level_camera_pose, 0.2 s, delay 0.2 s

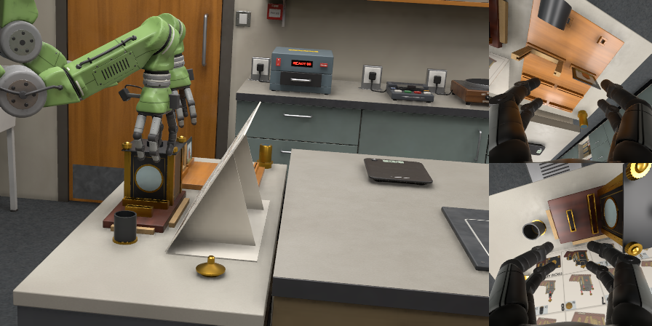R -179 367 1482, 1 100 1, 31 -1 95, 51, tips 18 -33 147, 18 33 146, -18 33 147, -18 -33 147. L -156 371 1926, 19 98 6, -30 0 96, 93, tips 18 54 147, 18 -54 146, -18 -54 147, -18 54 147. Base. Camera 543, 1 25 97, 100 -6 0
R455592620501600501531499595051t500500500i500500500m500500500r500500500 L461593731519598506470500596093t500500500i500500500m500500500r500500500 B500500500

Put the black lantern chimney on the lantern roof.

R446607601500600500534500594051 L461593732519598506470500596093
